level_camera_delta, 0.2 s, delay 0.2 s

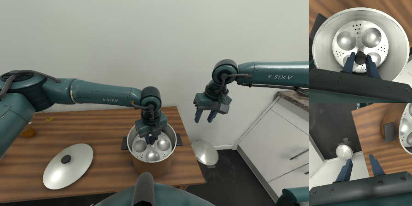R 208 325 302, -1 100 1, -100 -1 -3, 46. L -11 391 251, 0 100 -1, 88 0 47, 30. Base. Camera 548, 0 62 79, 100 0 0

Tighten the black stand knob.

R500500500 L500500500500610500472 B500500500
